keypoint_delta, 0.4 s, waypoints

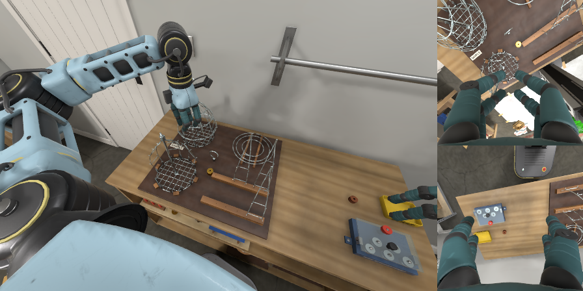R 404 315 75, 0 100 0, -87 0 50, 112, tips 19 -66 131, 19 66 131, -19 66 131, -19 -66 131. L -98 343 380, -3 100 1, 56 2 -83, 14, tips 19 15 131, 19 -15 131, -19 -15 131, -19 15 131. Base. Head 30 50. Camera 664, 0 77 64, 100 0 0

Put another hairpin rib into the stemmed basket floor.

R500500499500500501500500501 L623516512486499499524500501t500500500i500500500m500501500r500500500 B500500500
